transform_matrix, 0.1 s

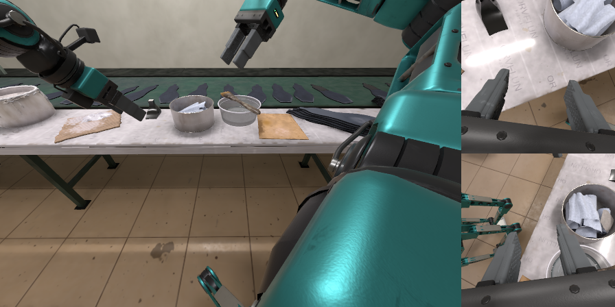R 397 -371 204, 16 64 -75, 97 -24 0, 47. L 556 -149 95, 14 -55 -82, -96 -26 1, 72. Camera 99 -60 277, 53 -54 -65, -71 -70 0
right matrix: 0.175 0.972 0.158 0.397 0.732 -0.235 0.639 -0.371 0.659 0.004 -0.753 0.204; gripper: 0.047
left matrix: 0.221 -0.965 0.144 0.556 -0.794 -0.264 -0.547 -0.149 0.566 0.006 -0.824 0.095; gripper: 0.072

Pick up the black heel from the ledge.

right matrix: 0.218 0.955 0.200 0.391 0.711 -0.296 0.638 -0.363 0.669 0.003 -0.743 0.206
left matrix: 0.382 -0.868 0.316 0.579 -0.671 -0.496 -0.551 -0.164 0.635 -0.002 -0.772 0.086; gripper: 0.069
